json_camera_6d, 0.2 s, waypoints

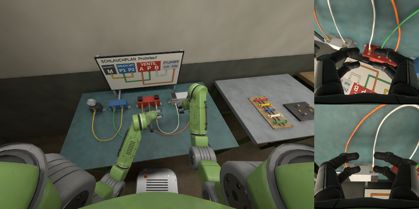R 206 42 760, 1 41 91, -99 12 -5, 30, tips 18 -23 130, 18 23 131, -18 23 131, -18 -23 131. L -18 68 740, 26 -7 96, -94 21 27, 30, tips 18 23 130, 18 -23 131, -18 -23 131, -18 23 130. Base. Head 0 54. Camera 779, 0 -59 -81
{"right": {"position": [0.206, 0.042, 0.760], "rotation": [0.134, 0.903, -0.408, -0.991, 0.125, -0.049], "gripper": 0.030, "thumb": [0.018, -0.023, 0.130], "index": [0.018, 0.023, 0.131], "middle": [-0.018, 0.023, 0.131], "ring": [-0.018, -0.023, 0.131]}, "left": {"position": [-0.018, 0.068, 0.740], "rotation": [0.221, 0.975, 0.009, -0.940, 0.210, 0.269], "gripper": 0.030, "thumb": [0.018, 0.023, 0.130], "index": [0.018, -0.023, 0.131], "middle": [-0.018, -0.023, 0.131], "ring": [-0.018, 0.023, 0.130]}, "base": [0.000, 0.000, 0.000], "head": [0.001, 0.942]}

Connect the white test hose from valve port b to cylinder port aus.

{"done": true}
